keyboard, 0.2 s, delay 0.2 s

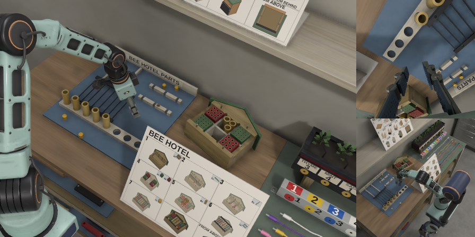R -63 1055 886, 24 97 10, -38 0 92, 38. Base. Camera 1201, 7 78 63, 100 -9 0

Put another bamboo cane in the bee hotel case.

> a40 f9 w2 k1 q1
